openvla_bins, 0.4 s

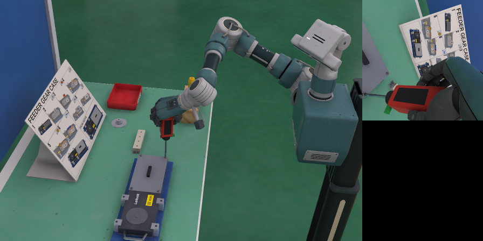R -53 7 1654, -9 39 92, -99 7 -13, 37, tips 16 18 124, 22 69 126, 4 70 125, -13 72 121, -28 67 109. Base. Camera 1236, 3 -80 -60

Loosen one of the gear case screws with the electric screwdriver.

128 126 127 128 128 128 57 128 128 128 128 128 128 128 128 128 128 128 128 128 128 128 128 128 128
